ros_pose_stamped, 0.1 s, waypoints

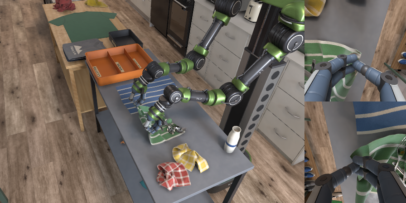R 733 -70 129, 18 0 -98, -98 -1 -18, 0, tips 0 0 141, 12 3 144, -12 3 144. L 741 153 128, 18 0 -98, 98 9 18, 0, tips 0 3 141, 12 -5 144, -12 -6 144. Base. Camera 1150 924 1083, -35 -67 -65, -90 42 5
right_pose: {position: {x: 0.7330, y: -0.0699, z: 0.1292}, orientation: {x: -0.707, y: 0.701, z: -0.063, w: 0.064}}
right_gripper: {position: 0.0000}
right_thumb: {thumb_x: 0.0000, thumb_y: -0.0002, thumb_z: 0.1406}
right_index: {index_x: 0.0115, index_y: 0.0034, index_z: 0.1441}
right_middle: {middle_x: -0.0115, middle_y: 0.0030, middle_z: 0.1442}
left_pose: {position: {x: 0.7412, y: 0.1530, z: 0.1284}, orientation: {x: 0.671, y: 0.736, z: 0.061, w: 0.067}}
left_gripper: {position: 0.0000}
left_thumb: {thumb_x: 0.0000, thumb_y: 0.0032, thumb_z: 0.1407}
left_index: {index_x: 0.0115, index_y: -0.0048, index_z: 0.1437}
left_middle: {middle_x: -0.0115, middle_y: -0.0063, middle_z: 0.1444}
base: {forward: 0.0000, left: 0.0000, turn_left: 0.000}

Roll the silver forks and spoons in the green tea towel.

right_pose: {position: {x: 0.7547, y: -0.0695, z: 0.1030}, orientation: {x: -0.708, y: 0.702, z: -0.059, w: 0.060}}
right_thumb: {thumb_x: 0.0000, thumb_y: 0.0113, thumb_z: 0.1343}
right_index: {index_x: 0.0115, index_y: -0.0085, index_z: 0.1380}
right_middle: {middle_x: -0.0115, middle_y: -0.0087, middle_z: 0.1381}
left_pose: {position: {x: 0.7670, y: 0.1540, z: 0.1020}, orientation: {x: 0.671, y: 0.735, z: 0.064, w: 0.070}}
left_thumb: {thumb_x: 0.0000, thumb_y: -0.0141, thumb_z: 0.1300}
left_index: {index_x: 0.0115, index_y: 0.0120, index_z: 0.1347}
left_middle: {middle_x: -0.0115, middle_y: 0.0125, middle_z: 0.1344}
base: {forward: 0.0000, left: -0.0001, turn_left: 0.001}
